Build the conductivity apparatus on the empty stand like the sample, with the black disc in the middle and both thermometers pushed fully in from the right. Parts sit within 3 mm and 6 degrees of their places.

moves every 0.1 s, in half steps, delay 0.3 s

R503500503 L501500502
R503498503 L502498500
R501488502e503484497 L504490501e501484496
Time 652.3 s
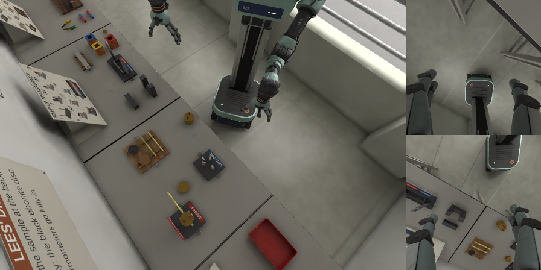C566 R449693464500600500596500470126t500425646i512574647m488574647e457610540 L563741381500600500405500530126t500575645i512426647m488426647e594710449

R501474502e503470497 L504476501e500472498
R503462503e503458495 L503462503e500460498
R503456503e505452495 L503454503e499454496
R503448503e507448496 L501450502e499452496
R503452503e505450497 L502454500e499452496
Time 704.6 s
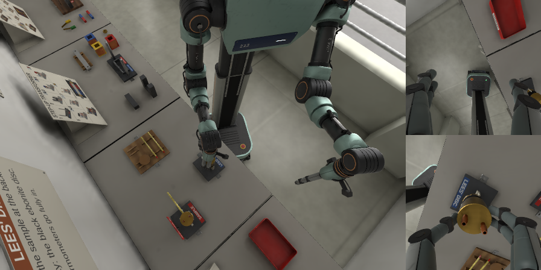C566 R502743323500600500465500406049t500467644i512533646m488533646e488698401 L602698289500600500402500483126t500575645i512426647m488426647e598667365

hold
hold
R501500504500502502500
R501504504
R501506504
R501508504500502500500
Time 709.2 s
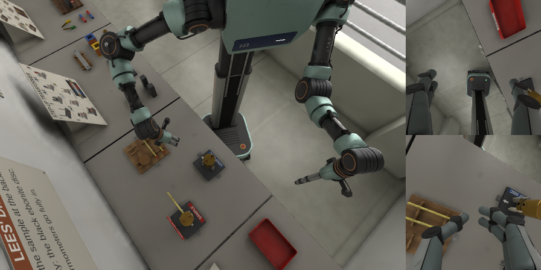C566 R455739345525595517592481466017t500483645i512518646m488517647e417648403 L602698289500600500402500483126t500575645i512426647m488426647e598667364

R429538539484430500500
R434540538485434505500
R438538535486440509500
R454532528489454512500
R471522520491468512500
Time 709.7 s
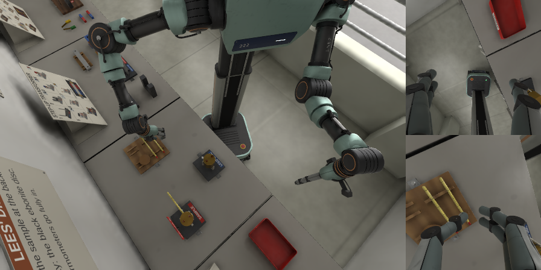C566 R436749355519597517593477529019t500482646i512518646m488517647e413638402 L602698289500600500402500483126t500575645i512426647m488426647e598667364

R488516509496484507500
R497512505499494504500
hold
hold
hold
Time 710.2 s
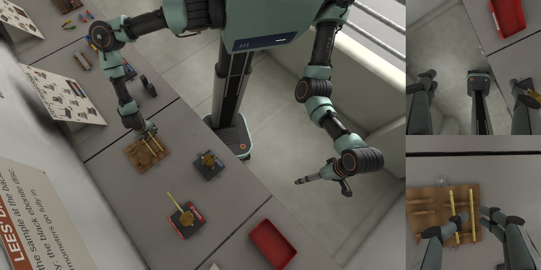C566 R425756361506599513577487562019t500482646i512518646m488517647e414640406 L602698289500600500402500483126t500575645i512426647m488426647e598667364

R507506497496500501500
R514512491491500502500
R525522483486500505500
R530532476482500506500
R527536480484500507500
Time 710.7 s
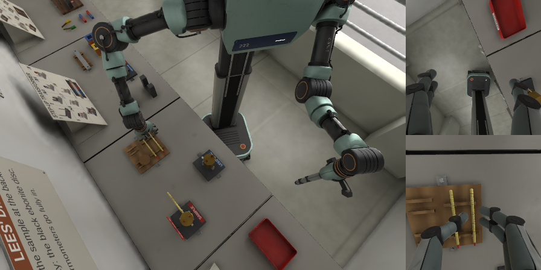C566 R426758360505599511577489563019t500482646i512518646m488517647e414642408 L602698289500600500402500483126t500575645i512426647m488426647e598667364

R517538488
R507530496495498503500
R504522499
R501514502
hold
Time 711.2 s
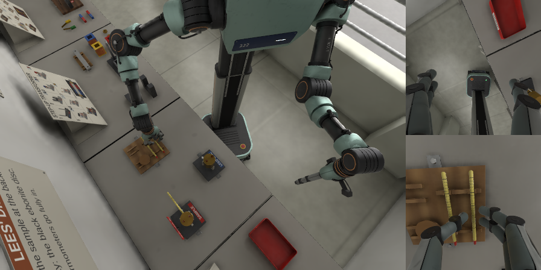C566 R431766355500600500577500564019t500482646i512518646m488517647e423659417 L602698289500600500402500483126t500575645i512426647m488426647e598667364

hold
R501502502
Rt500506500i500495500m500495500
hold
Rt500506500i500495500m500495500
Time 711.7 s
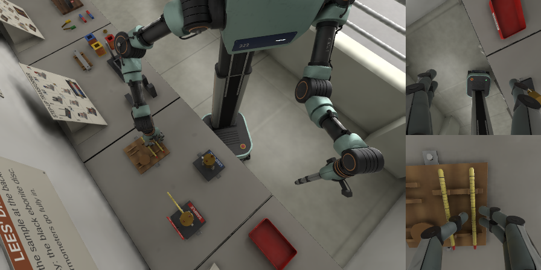C566 R431768355500600500577500564019t500482646i512518646m488517647e424661418 L602698289500600500402500483126t500575645i512426647m488426647e598667364

Rt500506500i500495500m500494500
Rt500506500i500495500m500495500
R501500502t500506500i500495500m500494500
Rt500503498i500498499m500497498
Rt500508496i500495498m500494497
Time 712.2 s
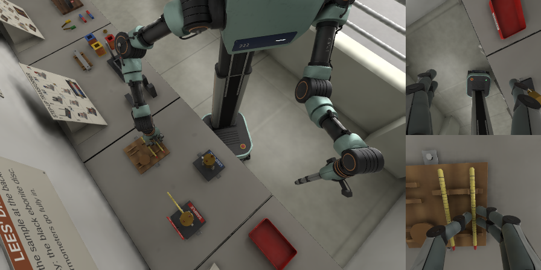C566 R431768355500600500577500564005t500489646i512512647m488511647e424661418 L602698289500600500402500483126t500575645i512426647m488426647e598667364

Rt500513493i500491496m500490495
Rt500514493i500490495
Rm500489496
Ri500490496
hold
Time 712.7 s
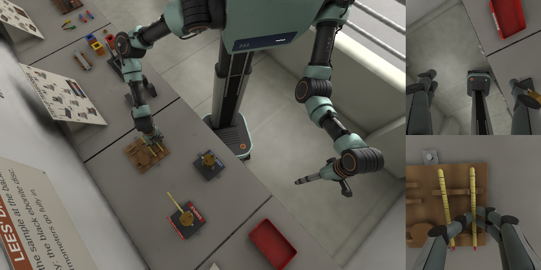C566 R431768355500600500577500564002t500491645i512510646m488510647e424661418 L602698289500600500402500483126t500575645i512426647m488426647e598667364

hold
R501484502
R508466502
R535454500
R566452501
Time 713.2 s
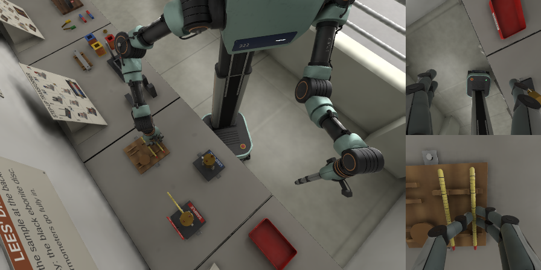C566 R431767355500600500577500564001t500491645i512510646m488510647e423660417 L602698289500600500402500483126t500575645i512426647m488426647e598667364

R595460500500502500500
R609472499
R616484495
R615494492500500498500
R614502488
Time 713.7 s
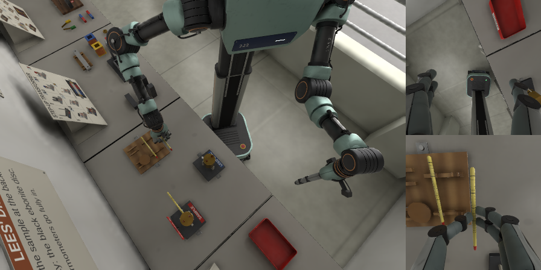C566 R449757354500600500577501564001t500491645i512510646m488510647e422659418 L602699289500600500402500483126t500575645i512426647m488426647e598667364

R610508485
R594512483
R576516481
R547516484
R526514488
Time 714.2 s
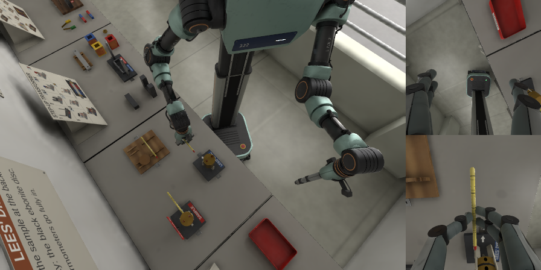C566 R475756350501600500577500563001t500491645i512510646m488510647e446682425 L602698289500600500402500483126t500575645i512426647m488426647e598667364

R510510494
R503506497
R502504500
hold
hold
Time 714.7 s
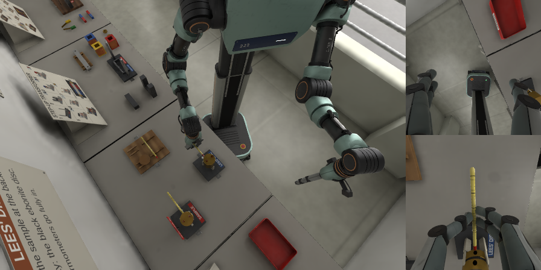C566 R484759347500600500577500563001t500491645i512510646m488510647e464692423 L602698289500600500402500483126t500575645i512426647m488426647e598667364

hold
hold
R502502499
R505502495500498502500
R508500494
R508500494
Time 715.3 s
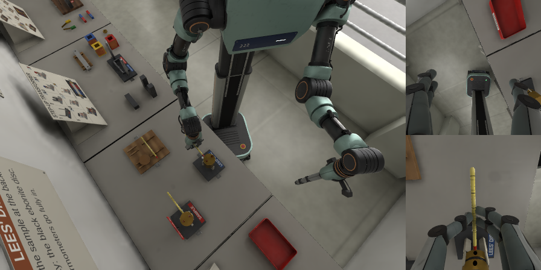C566 R484760346500600500577500563001t500491645i512510646m488510647e464692423 L602698289500600500402500483126t500575645i512426647m488426647e598667364

R508502494
R508502494
R508500494
R508500494
R508502494
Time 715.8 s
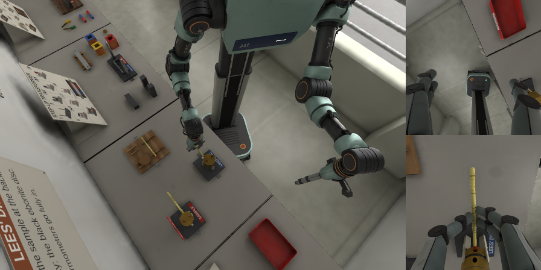C566 R486760344500600500577500564001t500491645i512510646m488510647e467693422 L602699289500600500402500483126t500575645i512426647m488426647e598667364

R508502494
R508500494
R508500492
R508502492
R508502494
